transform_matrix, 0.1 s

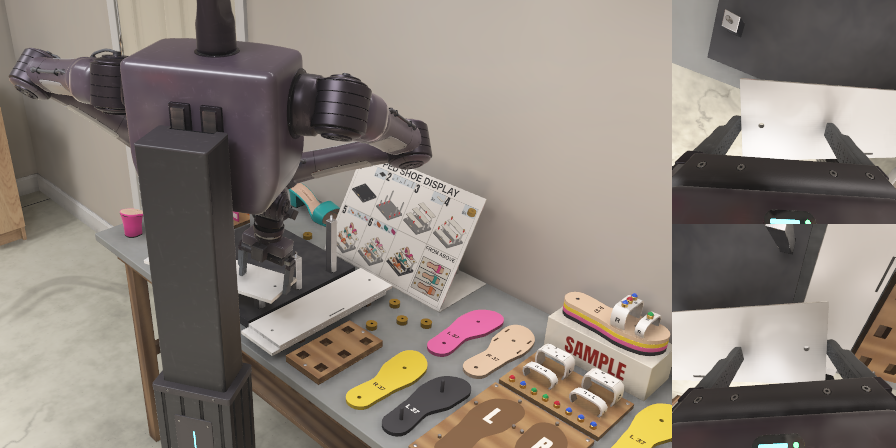R 237 6 126, 3 12 -99, -19 -97 -13, 110. L 292 265 127, -3 -13 -99, -19 -97 13, 110. Base. Camera -1193 -585 1106, 84 25 -48, 28 -96 1
right matrix: 0.981 -0.193 0.026 0.237 -0.195 -0.973 0.124 0.006 0.001 -0.126 -0.992 0.126; gripper: 0.110
left matrix: 0.981 -0.194 -0.028 0.292 -0.195 -0.972 -0.127 0.265 -0.002 0.130 -0.992 0.127; gripper: 0.110
base: 0.000 0.000 0.000

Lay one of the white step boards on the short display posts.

right matrix: 0.941 -0.335 0.047 0.228 -0.338 -0.932 0.129 0.047 0.001 -0.137 -0.991 0.130
left matrix: 0.944 -0.326 -0.051 0.318 -0.330 -0.934 -0.134 0.288 -0.004 0.143 -0.990 0.130
